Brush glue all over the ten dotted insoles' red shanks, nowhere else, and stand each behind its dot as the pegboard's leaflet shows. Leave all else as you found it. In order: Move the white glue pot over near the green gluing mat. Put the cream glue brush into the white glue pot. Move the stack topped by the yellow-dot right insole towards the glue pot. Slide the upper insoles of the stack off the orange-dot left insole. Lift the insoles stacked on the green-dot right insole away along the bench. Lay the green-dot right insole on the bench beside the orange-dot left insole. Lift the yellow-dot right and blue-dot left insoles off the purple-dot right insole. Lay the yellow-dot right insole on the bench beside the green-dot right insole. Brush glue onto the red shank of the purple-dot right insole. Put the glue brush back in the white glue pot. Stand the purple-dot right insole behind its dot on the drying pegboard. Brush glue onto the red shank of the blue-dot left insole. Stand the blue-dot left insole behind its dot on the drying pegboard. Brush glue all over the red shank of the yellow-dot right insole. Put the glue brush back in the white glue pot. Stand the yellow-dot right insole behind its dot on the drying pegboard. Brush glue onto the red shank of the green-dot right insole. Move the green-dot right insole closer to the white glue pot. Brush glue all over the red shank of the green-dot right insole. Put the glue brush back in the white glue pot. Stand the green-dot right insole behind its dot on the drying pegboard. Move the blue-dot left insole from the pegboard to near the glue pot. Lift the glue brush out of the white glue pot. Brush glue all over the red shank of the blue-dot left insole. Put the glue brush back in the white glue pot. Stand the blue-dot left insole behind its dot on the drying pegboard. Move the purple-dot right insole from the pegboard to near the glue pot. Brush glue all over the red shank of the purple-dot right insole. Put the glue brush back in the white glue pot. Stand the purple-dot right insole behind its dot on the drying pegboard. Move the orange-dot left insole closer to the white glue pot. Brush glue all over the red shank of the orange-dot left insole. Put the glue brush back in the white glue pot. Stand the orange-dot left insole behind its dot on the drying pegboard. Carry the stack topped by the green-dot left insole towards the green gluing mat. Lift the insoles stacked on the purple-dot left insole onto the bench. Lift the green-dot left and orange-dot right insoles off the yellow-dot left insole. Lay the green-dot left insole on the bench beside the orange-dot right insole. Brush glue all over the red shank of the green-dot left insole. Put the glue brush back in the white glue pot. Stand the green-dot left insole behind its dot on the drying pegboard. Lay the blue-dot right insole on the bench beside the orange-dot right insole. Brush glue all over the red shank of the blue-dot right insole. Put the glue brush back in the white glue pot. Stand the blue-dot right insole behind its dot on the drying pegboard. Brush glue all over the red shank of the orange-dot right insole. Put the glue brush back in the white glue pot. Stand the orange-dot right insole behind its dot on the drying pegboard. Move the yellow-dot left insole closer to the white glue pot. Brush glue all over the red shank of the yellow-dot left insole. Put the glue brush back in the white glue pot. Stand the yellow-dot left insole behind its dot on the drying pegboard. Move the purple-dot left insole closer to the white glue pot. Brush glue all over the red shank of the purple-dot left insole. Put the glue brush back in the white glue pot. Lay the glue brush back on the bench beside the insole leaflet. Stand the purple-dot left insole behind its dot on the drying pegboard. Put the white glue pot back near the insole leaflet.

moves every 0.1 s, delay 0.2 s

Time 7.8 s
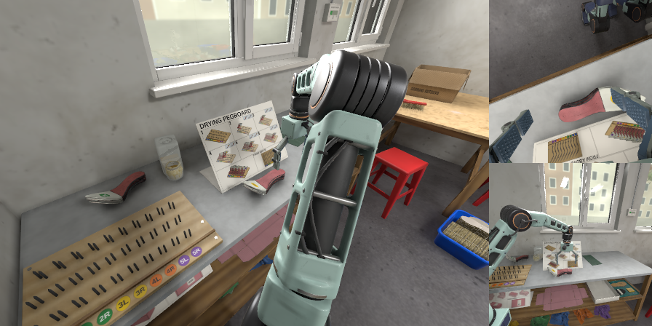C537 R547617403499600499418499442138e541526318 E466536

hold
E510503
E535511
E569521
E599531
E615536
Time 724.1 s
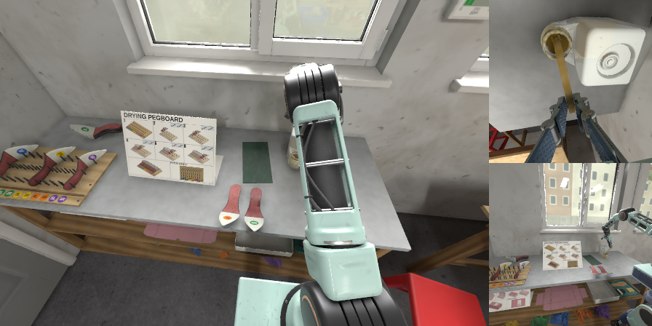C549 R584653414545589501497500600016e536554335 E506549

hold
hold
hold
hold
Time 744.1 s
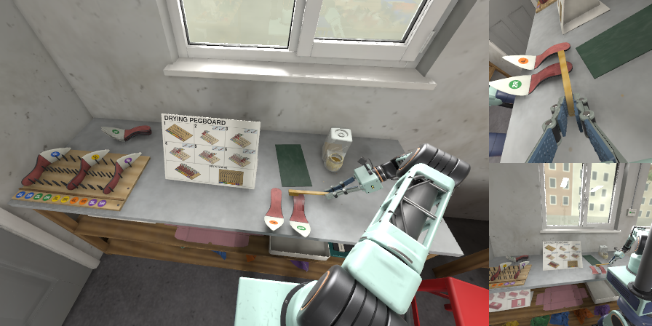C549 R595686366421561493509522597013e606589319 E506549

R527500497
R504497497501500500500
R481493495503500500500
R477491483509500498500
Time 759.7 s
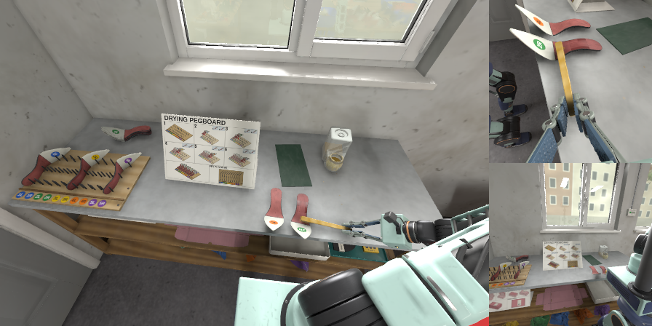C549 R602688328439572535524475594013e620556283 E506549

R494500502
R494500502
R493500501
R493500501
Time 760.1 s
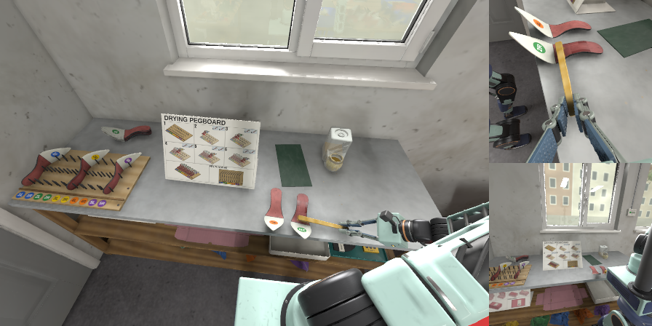C549 R599687329439571535524475594013e619555283 E506549

R494500502
R494500502
R493500501
R494499502499501499500
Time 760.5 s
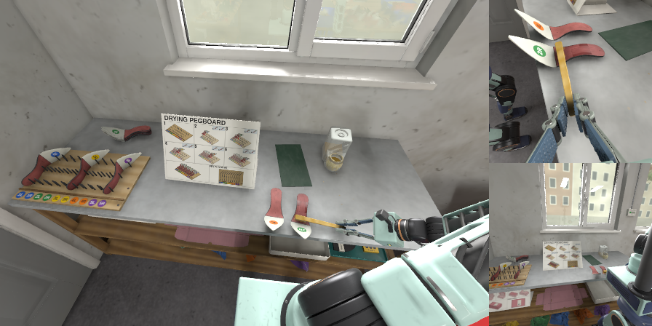C549 R597687330439572535524475594013e619554283 E506549

R498496504
R504491510496500501500
R511487525490500504500
R514487538485499505500
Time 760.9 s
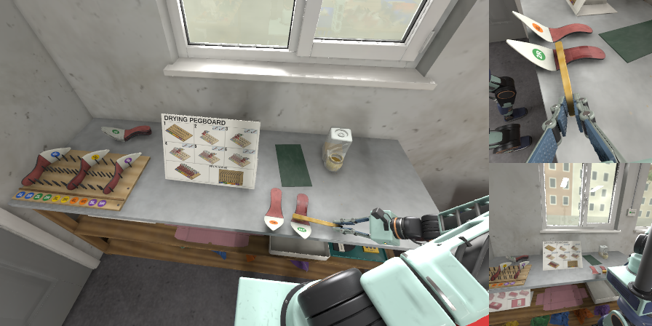C549 R594687330440572534524475594013e618553284 E506549

R512492539485499504500
R509497529489500502500
R504499514495501501500
R501500504
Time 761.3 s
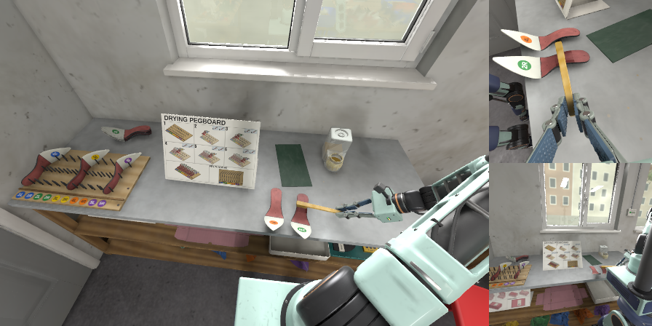C549 R599682344436574519524495597013e610555300 E506549

hold
R500500500500500500500
hold
hold
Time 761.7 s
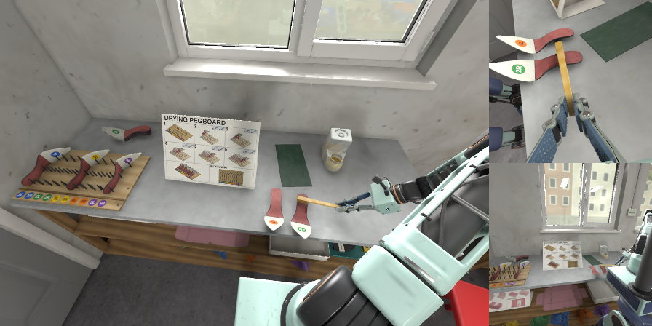C549 R600682348435574517525500597013e609557303 E506549

hold
hold
R501500500
hold
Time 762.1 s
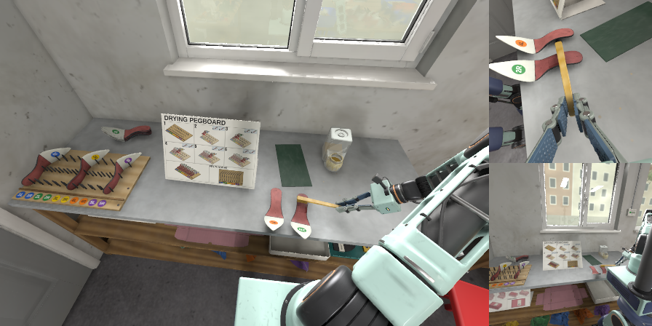C549 R600682348435574516525500597013e609557304 E506549

hold
hold
R492503482508500498500
R484507463516500496500
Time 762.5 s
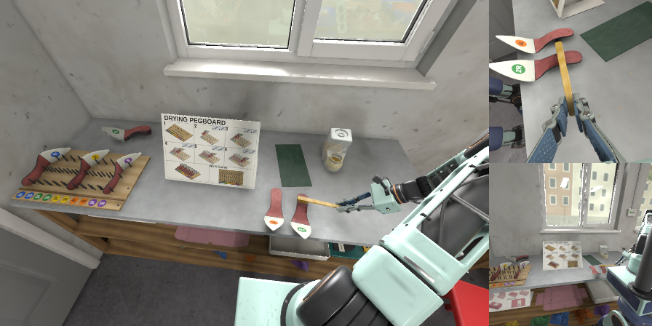C549 R601682348435574516525500597013e609557303 E506549

R483510456517501496500
R485513461513500496500e521499454
R490511479507499498500e514504473
R498505495
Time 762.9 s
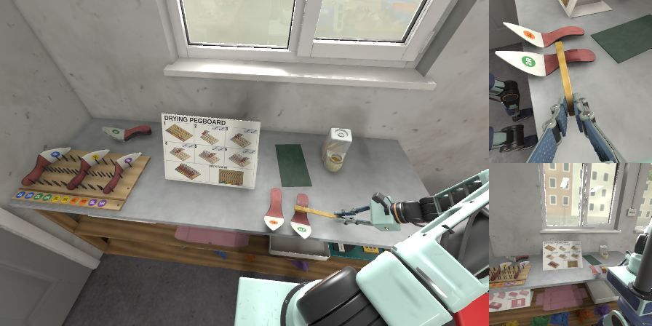C549 R596684336439573530525481595013e615552290 E506549

R512501498
R525500494499500499500
R532500490
R529500491
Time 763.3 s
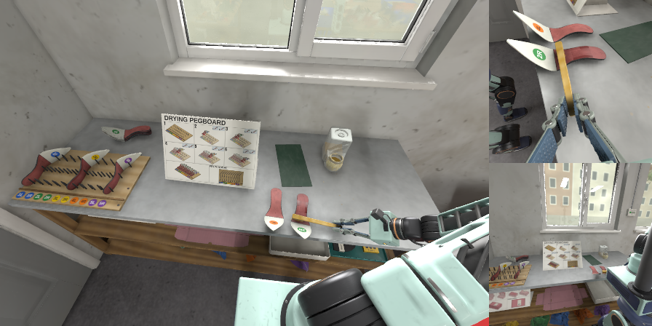C549 R595687330440572534524475594013e619554283 E506549

R505500499500500499500
R479500507
R466500510
R469500508500501499500
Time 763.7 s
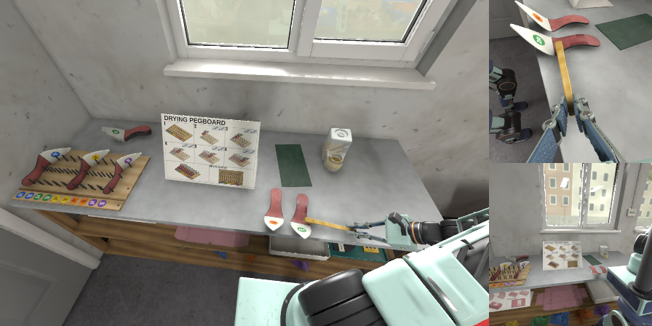C549 R606687327441573534524475594013e619555282 E506549

R495499501
R522499494
R534500490
R529501492500500500500
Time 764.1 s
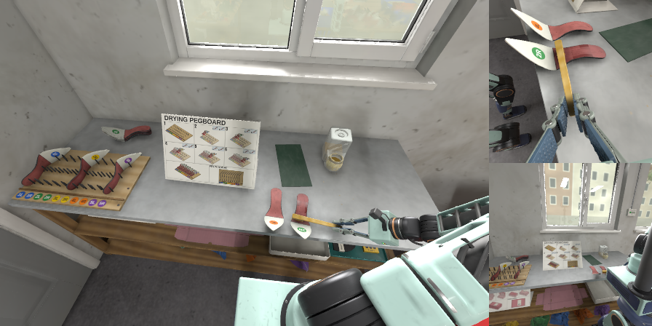C549 R595687330443574535524475594013e618552283 E506549

R505500499
R479500506499500499500
R467500510499500498500
R470500509
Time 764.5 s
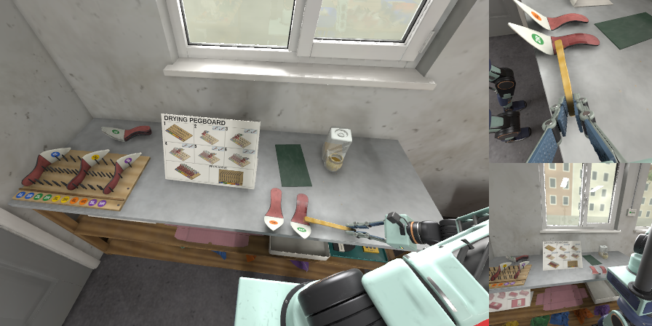C549 R606687327442574535524475594013e619554282 E506549

R494500501
R520499493500500500500
R535499490
R530500492
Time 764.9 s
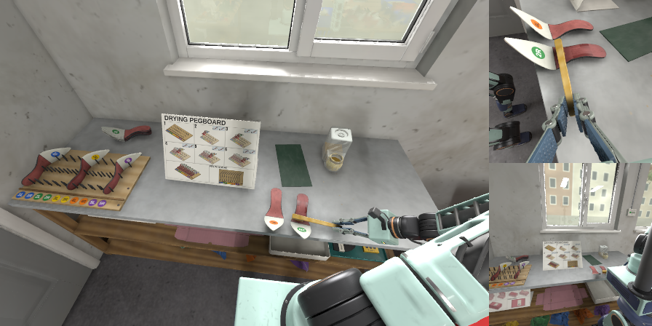C549 R595687330444575534523475594013e617551284 E506549

R505501499500500499500
R478500506
R466500510
R470500509
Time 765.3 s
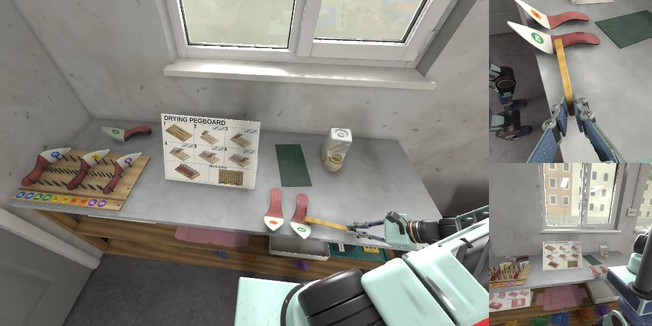C549 R606687327443575534524475594013e618553282 E506549

R495500501500500500500
R521499494500501499500
R534499490
R530500491
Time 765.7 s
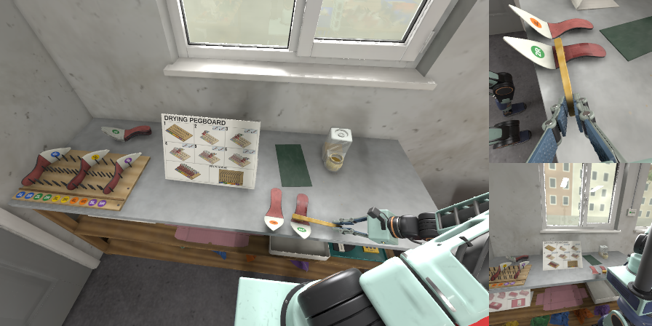C549 R595687330445576534523475594013e617550284 E506549

R505500498
R478500506499500499500
R466500510
R470500509
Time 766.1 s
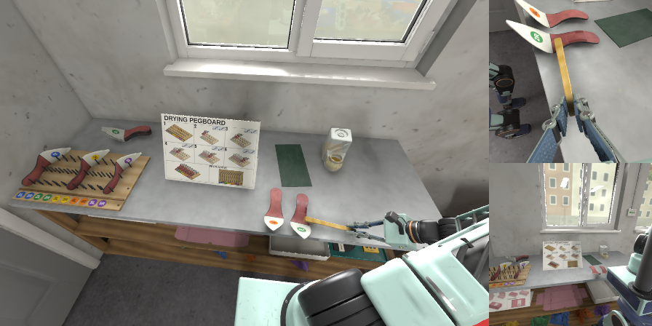C549 R605687327445576535524475594013e618552282 E506549

R495500501
R521499494500500500500
R533500490
R529500491500500499500
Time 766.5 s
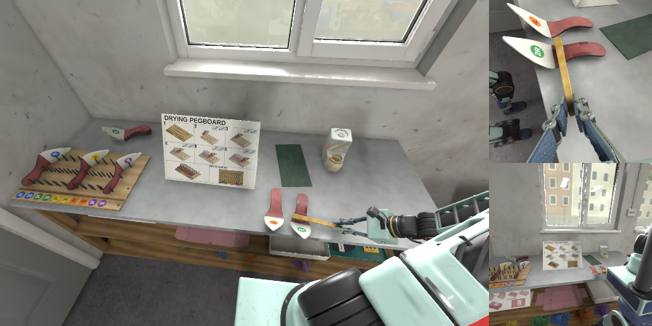C549 R595687330447577534524475594013e616549284 E506549

R505500499
R479500506
R466500510
R470500509500501499500
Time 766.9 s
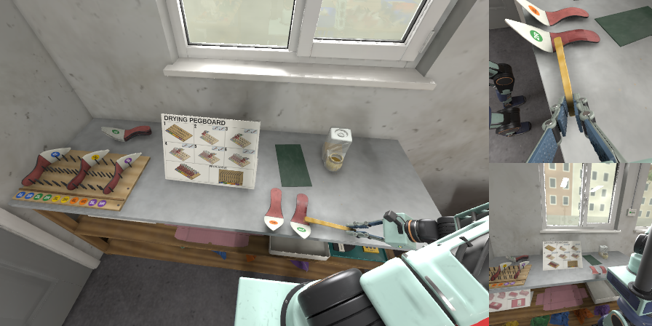C549 R605687327447577534524475594013e617551283 E506549

R496500501
R521499493500500500500
R534499490
R530500492500500500500
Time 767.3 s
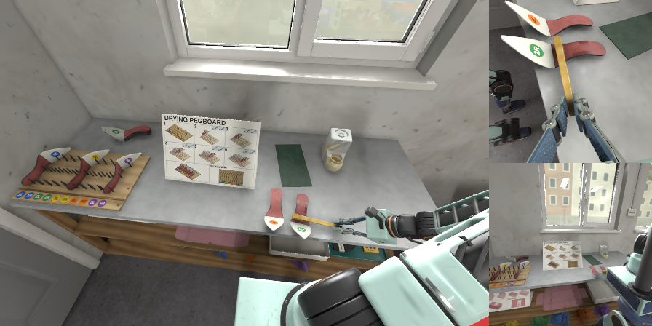C549 R595687330449579534524475594013e615548284 E506549

R505501499
R478501506
R466500510499500498500
R470499508
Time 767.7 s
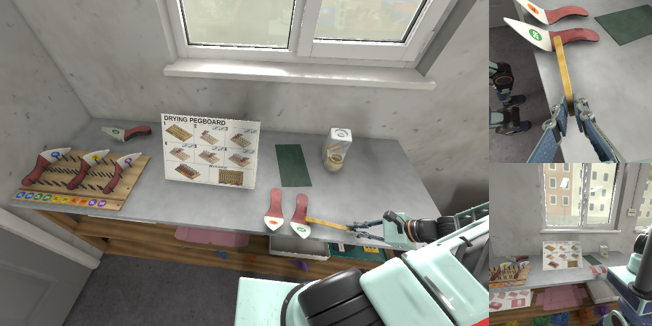C549 R606687327448578534524475594013e616550283 E506549

R495499501
R521500494
R534500490500501500500
R529500492
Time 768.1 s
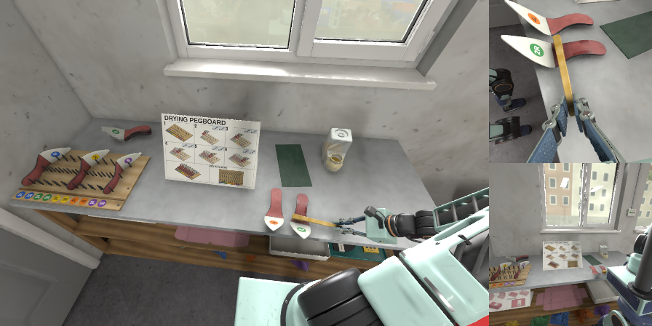C549 R595687330450580533523475594013e614547284 E506549

R506500499
R480500506500500499500
R467500509
R469499508500500499500
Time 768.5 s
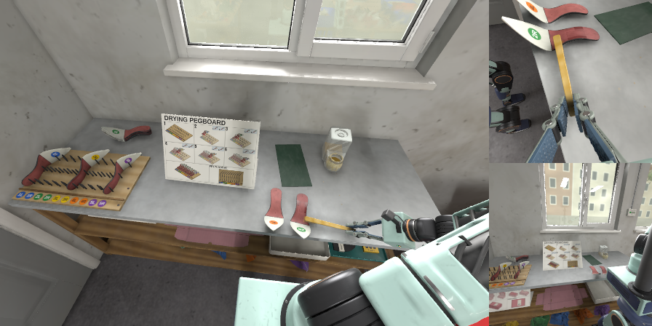C549 R605687327450579534524475594013e616549283 E506549

R486497506499500500500
R504492507497500501500
R514488521492500503500
R515486537486500504500
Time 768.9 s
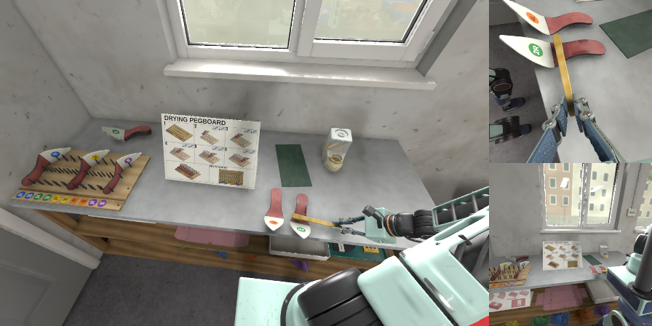C549 R594686330451581534524475594013e613546285 E506549

R512490541484499504500
R509496533487500503500
R506499518493501502500
hold
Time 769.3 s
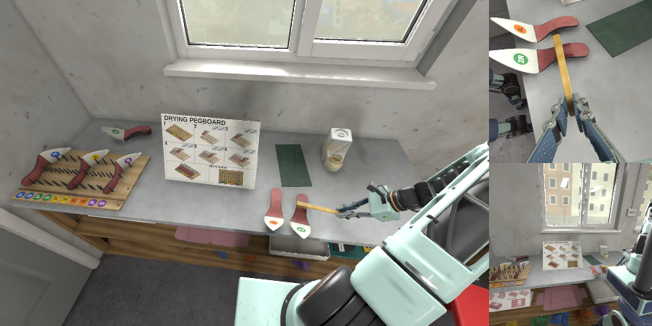C549 R599682341447582522524490596013e604547301 E506549

hold
R500500500
R499501498501499499500
R491503483508499498500
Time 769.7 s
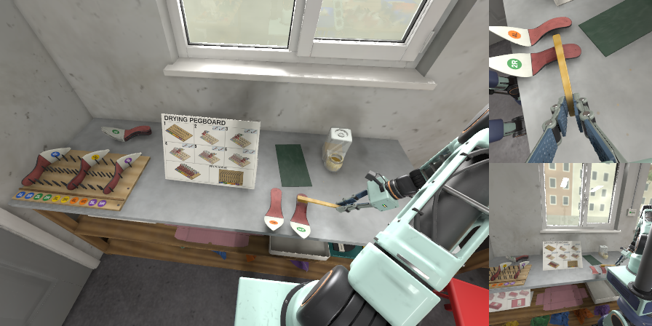C549 R601681348446583514525500597013e602550306 E506549

R482506468515498496500e518484459
R479510460517499496500
R480513463514499497500
R484511480507500498500
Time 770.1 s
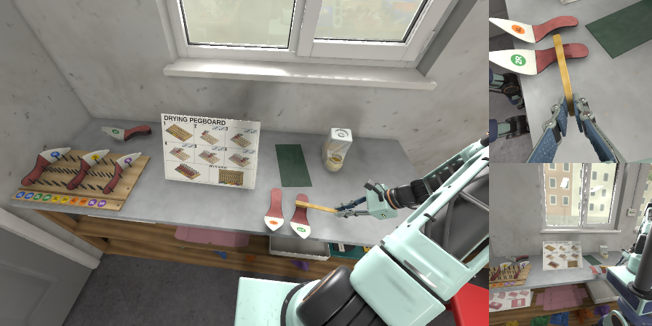C549 R597683341448583523523488597013e606546297 E506549

R494505496
R514502498
R535500492
R547499488500500500500
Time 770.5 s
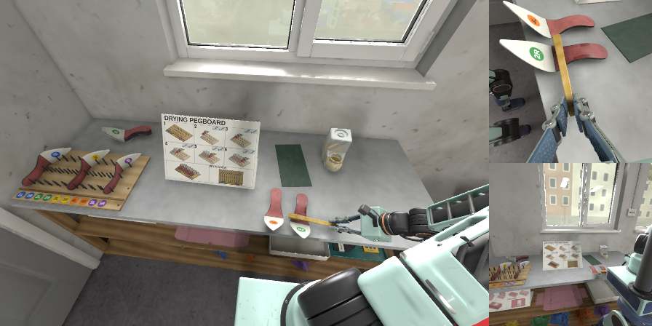C549 R591687331451581533523475594013e614546284 E506549

R542500488500500499500
R507500498
R469500509
R452500514
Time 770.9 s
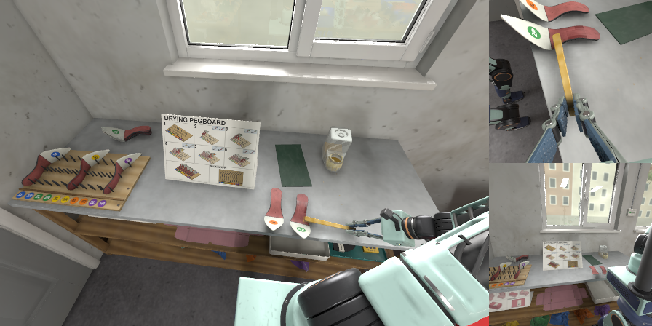C549 R608687327451581533522475594013e616549283 E506549

R457500511500500499500
R493500501500500499500
R530499492
R548499487
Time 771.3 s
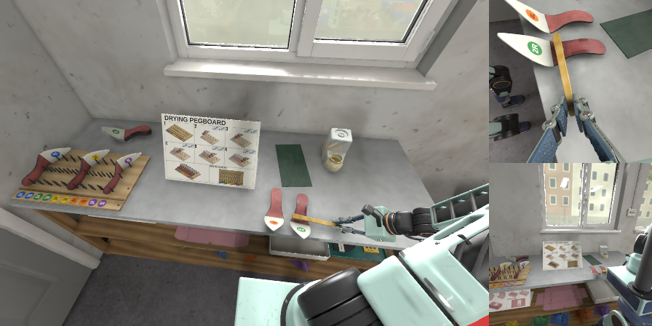C549 R592687331453582533522475594013e613546285 E506549

R542500488
R507501498499500499500
R470501509
R452500513500501498500
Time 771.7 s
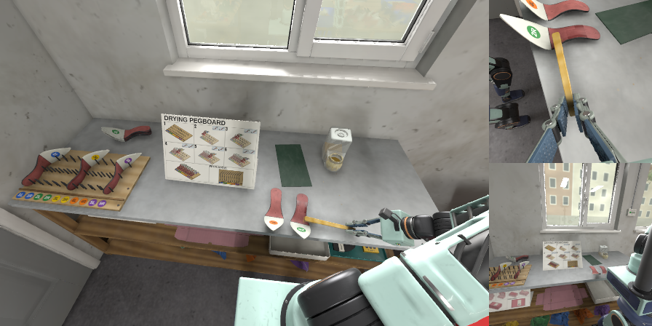C549 R607687327452582533522475594013e615548283 E506549

R456499511
R492499501
R530500492500500500500
R549500487
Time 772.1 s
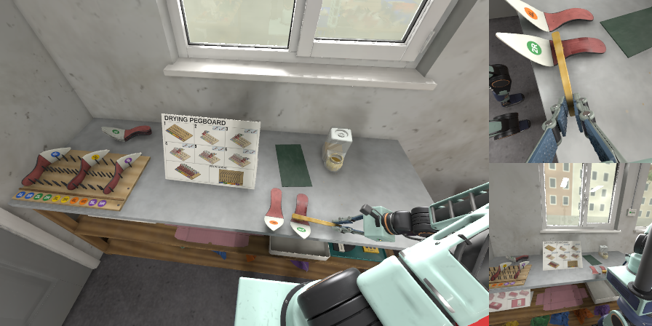C549 R592687331455583533522475594013e612545285 E506549

R543500488
R507500498499500499500
R469500509
R452500514
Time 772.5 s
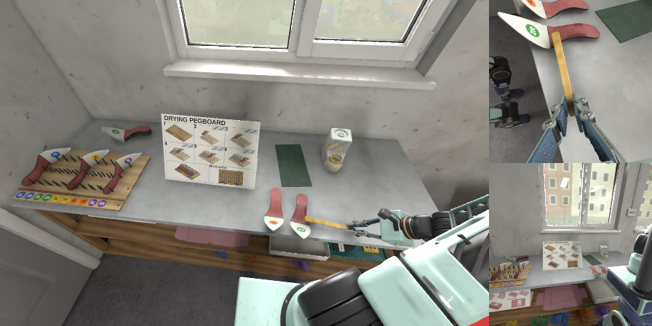C549 R607687327454582533522474594013e614547283 E506549

R457500511500500499500
R493500501
R530499492500500500500
R548499487
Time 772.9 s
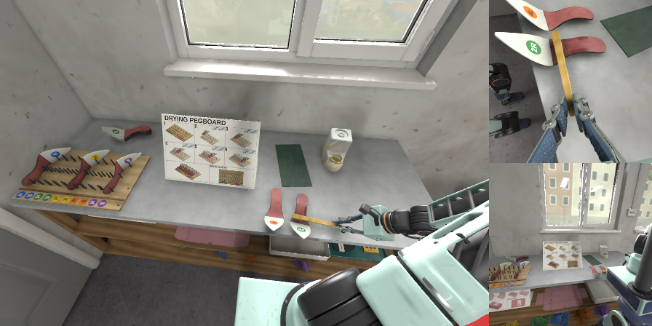C549 R592687331456584532522475594013e612544285 E506549

R543500488
R508501497500500499500
R470501508
R452500514500501498500
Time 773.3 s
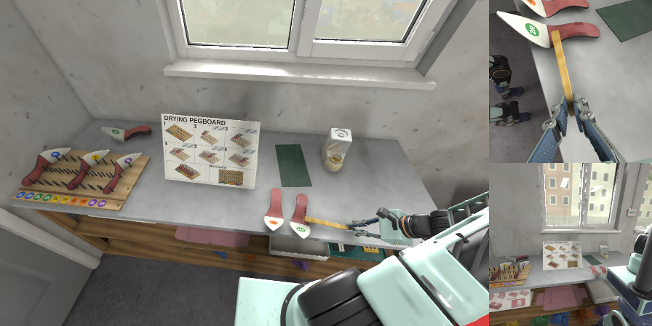C549 R607687327455583532522475594013e613546284 E506549

R456499512
R492499501500500500500
R530499492500500500500
R549500487
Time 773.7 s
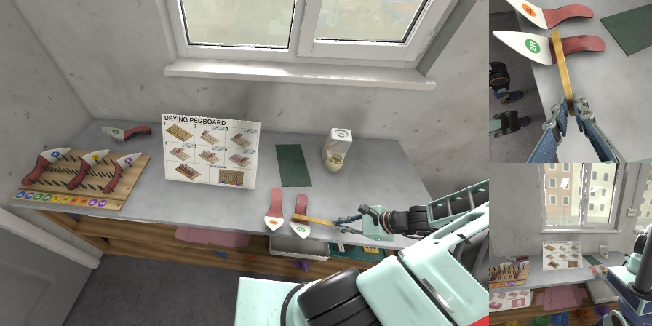C549 R592687331458585533522475594013e611543285 E506549

R543500488
R507500498499500499500
R470500509
R451500514
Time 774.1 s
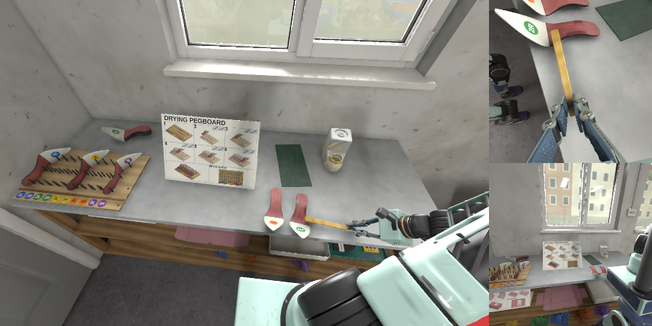C549 R607687327457584533522475594013e613545284 E506549

R456500511500500499500
R492500501
R530499492
R548499487500500501500
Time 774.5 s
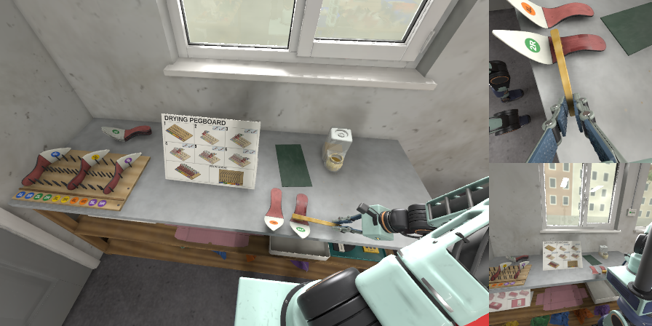C549 R594687331459585532522475594013e610542285 E506549

R543500488
R508500498500501499500
R470501508500501498500
R452501513
